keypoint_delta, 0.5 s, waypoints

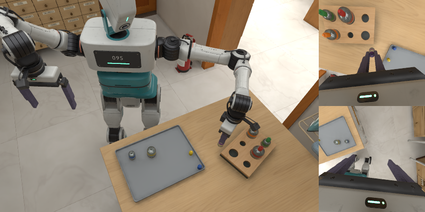R -367 641 493, 0 100 0, -100 0 4, 128. L 300 896 502, 0 100 0, -60 0 -80, 18. Base. Camera 1871, 1 80 61, 100 -1 0

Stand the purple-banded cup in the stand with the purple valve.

R500500500500500500500500500 L607509526512500514491500486 B500500500
